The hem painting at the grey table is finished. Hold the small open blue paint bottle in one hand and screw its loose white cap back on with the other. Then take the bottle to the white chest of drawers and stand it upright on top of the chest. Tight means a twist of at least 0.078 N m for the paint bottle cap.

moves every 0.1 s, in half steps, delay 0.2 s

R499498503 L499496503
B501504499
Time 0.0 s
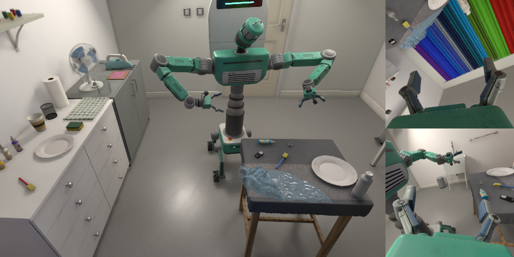C536 R539694581600507507503543410116e437641627 L676692561472507404585457471116e745665674

B505516497
B510531495
B515544493
B517552492
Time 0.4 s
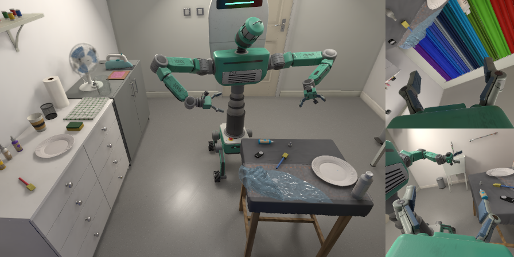C536 R540694580600506506503543410116e439641627 L676692560471507404585456471116e748664673

B518556491
B518553491
B516545492
B512532494
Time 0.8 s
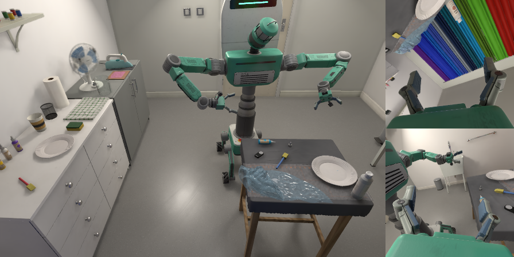C536 R564694575600507504500543410116e460641624 L700693551469507405585457469116e769666665

B506518496
hold
hold
hold
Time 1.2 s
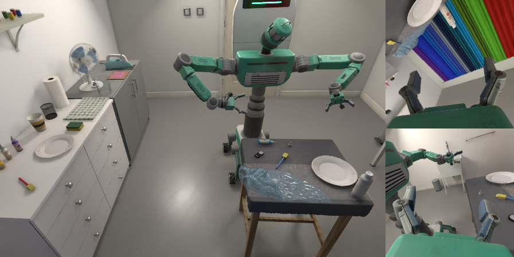C536 R576694571600508502498544410116e473642623 L711693545467507406584457467116e784664655

hold
hold
R510494502
hold
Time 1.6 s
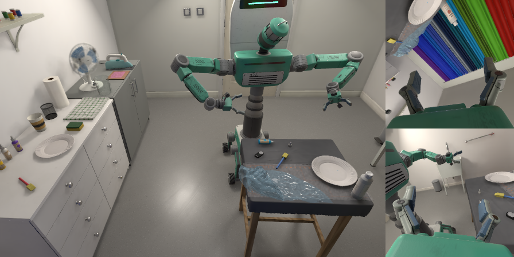C536 R572694571600507502499543410116e472642623 L708692546467507406584456467116e783663654

hold
hold
hold
R504502498500500504500 L494496501503498503500 B500500500
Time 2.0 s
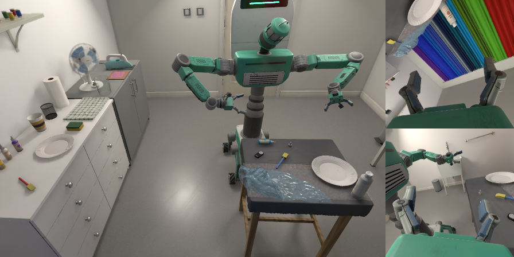C536 R574694571600507502499543410116e473641623 L710692546467507406584457468116e784665655

R508506492498500512500 L488498497508496508500
R517510484495500519500 L479500492516492513500
R524516479494500527494 L473502488522488517493
R527520476495500530500 L469504487528484519500
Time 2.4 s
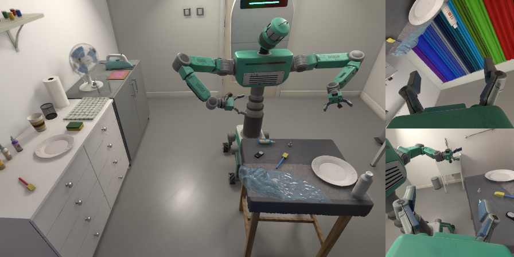C536 R575695570599513502496543410116e475640621 L708693545469510405586461468116e783662653

R528522475494500533487 L467504488529482518485
R528522475494500533500 L467506488529482518500
R528522475494498533493 L469506487529482516476
R528522475494498533500 L469506489529480516500
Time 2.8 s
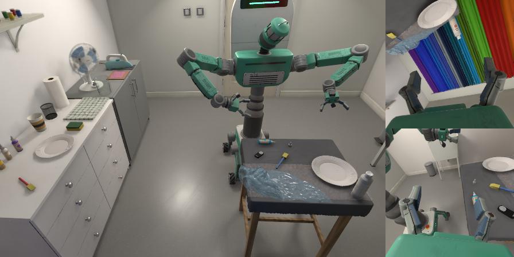C536 R581699565595532502489538408103e484630615 L702694542476523406593477471116e777646639

R528522475494496533493 L470506491527480517492
R527522476496496532500 L468508492527480517500
R527522477496496532493 L468508492529480516492
R526522478494496533500 L468508492528478514500
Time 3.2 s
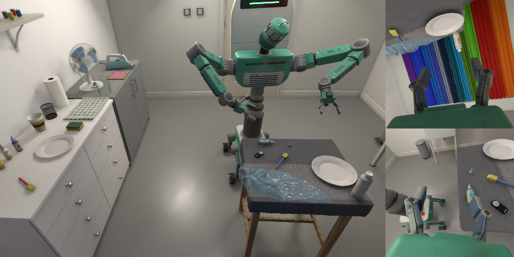C536 R587705559584554502482531407088e500619607 L696696539486540410598494482084e767633627

R523522477494494533493 L469508494528478514491
R526522478496494532500 L467510494528478514500
R526522478496494532493 L468512496526478515492
R524524479494492533500 L468516496528478514500
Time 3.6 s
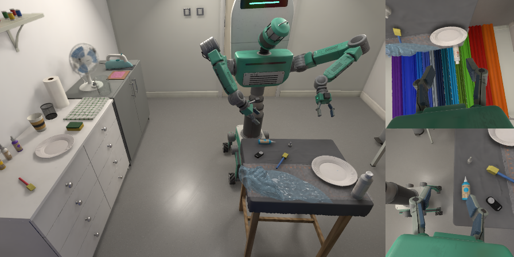C536 R593711553567574504479523405074e520611602 L688699537495559419600509500067e755624618

R522524480494492533493 L468516496528480514492
R522522480495492530500 L468516496528480514500
R520522481495492530493 L467518499530478513491
R521524482496492532500 L468520501531480511500
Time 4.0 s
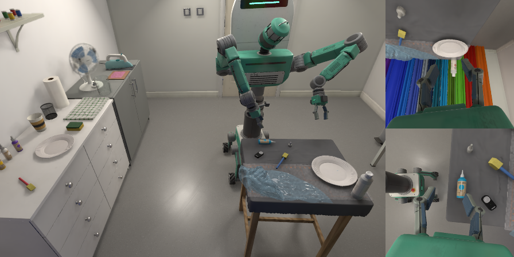C536 R598716549549587505480517403060e544607599 L682702536500572431597517517050e744618611

R517524484495494530500e594522497 L470520502528482510500
R511516491497496519500e533520490 L481512502517488508500
Re472516481 L490502502506496504500
Re445514478
